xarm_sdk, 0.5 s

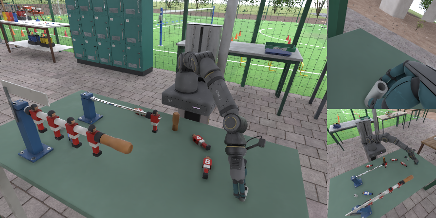R 581 419 32, 0 34 -94, 100 1 0, 15, tips 13 26 104, 18 54 105, 3 51 105. Base. Camera 1080 378 560, -78 -40 -48, -47 88 3
arm.set_servo_cartesian([581.0, 418.9, 32.1, -180.0, -20.2, 90.5])
arm.set_gripper_position(153)
arm.move_thumb(13.1, 25.5, 104.5)
arm.move_index(17.8, 54.3, 105.1)
arm.move_middle(3.1, 51.0, 105.3)
base.move(0.0, 0.0, 0.0)

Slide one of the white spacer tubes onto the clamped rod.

arm.set_servo_cartesian([568.7, 388.0, 51.8, -180.1, -5.7, 90.6])
arm.set_gripper_position(0)
arm.move_thumb(14.0, 37.1, 101.2)
arm.move_index(17.1, 46.3, 103.2)
arm.move_middle(3.6, 46.4, 103.2)
